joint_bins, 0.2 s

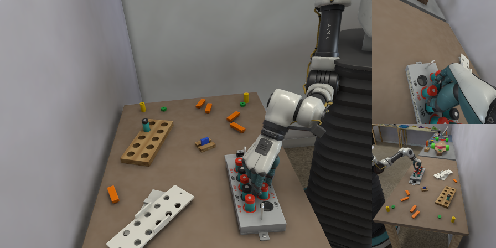R joints 15 -4 94 -13 -73 15, 521 -231 69, -1 1 -100, 97 -26 -2, 18, tips 15 24 124, 15 69 126, 6 45 63, -10 42 56, -22 42 52. Torso joints 411. Base. Camera 1097 -84 667, -70 -45 -55, -48 87 -10

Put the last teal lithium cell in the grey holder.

128 128 128 128 128 128 55 128 129 128 128 128 128 128 128 129 128 126 132 128 128 130 128 128 128 128
